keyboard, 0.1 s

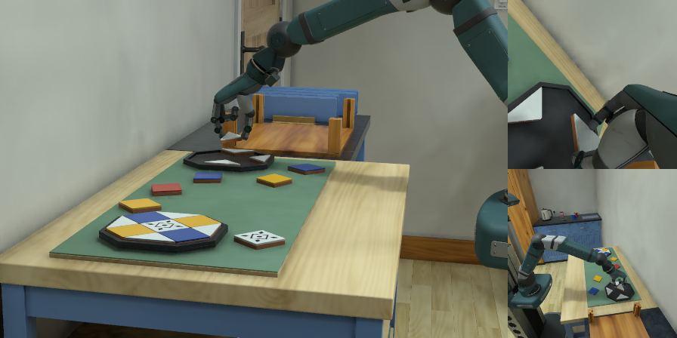R -39 334 1810, 4 99 15, -97 1 23, 21, tips 15 22 124, 15 72 125, 6 44 67. Camera 408, 0 22 97, 100 -2 0

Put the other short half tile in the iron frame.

> a15 f4 s1 q1 x15
